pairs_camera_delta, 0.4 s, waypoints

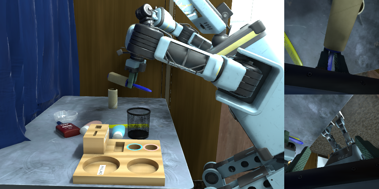R 65 -225 1315, 26 97 -1, 64 -16 75, 110. L -50 -44 1172, -22 92 32, 43 -21 88, 15. Base. Camera 373, 3 -97 -24

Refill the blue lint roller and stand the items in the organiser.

R: position x=-20 y=-19 z=-15 rotation rx=-6.4 ry=+10.9 rz=-4.0 grip=-40 | L: position x=+21 y=-21 z=-3 rotation rx=+3.7 ry=+13.7 rz=+9.4 grip=-15 | base forward=+0 left=+0 turn_left=+0.0
